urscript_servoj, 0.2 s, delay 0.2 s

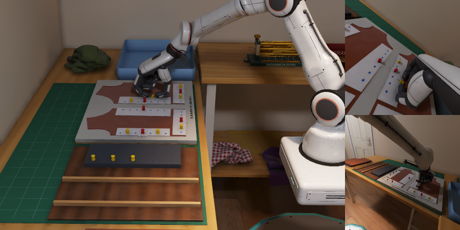R joints 39 29 93 31 38 -76, 640 -352 18, 0 0 -100, 100 -6 0, 9, tips 24 45 155, 25 88 156, 9 62 105, -14 57 94, -30 55 85. Torso joints 347. Base. Camera 562 1293 785, 0 -89 -46, -100 0 1
servoj([0.6875, 0.5071, 1.6263, 0.5410, 0.6646, -1.3218])
rq_move(238)
set_thumb([0.024, 0.045, 0.155])
set_index([0.025, 0.088, 0.156])
set_middle([0.009, 0.062, 0.105])
set_ring([-0.014, 0.057, 0.094])
set_little([-0.030, 0.055, 0.085])
set_torso([0.347])
set_base([0.000, 0.000, 0.0000])

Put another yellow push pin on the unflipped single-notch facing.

servoj([0.6868, 0.5103, 1.6285, 0.5432, 0.6604, -1.3231])
rq_move(255)
set_thumb([0.024, 0.052, 0.154])
set_index([0.026, 0.080, 0.156])
set_middle([0.009, 0.062, 0.106])
set_base([0.000, 0.000, 0.0001])
